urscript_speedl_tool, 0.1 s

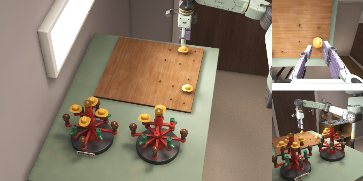R 191 1232 1533, 0 100 0, 24 0 97, 35. Base. Camera 1320, -1 71 70, 100 2 0

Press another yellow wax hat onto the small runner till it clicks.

speedl(in_tool([0.001, 0.000, 0.111, 0.00, 0.00, 0.09]), a=5)
rq_move(181)
set_base([0.000, 0.000, 0.00])
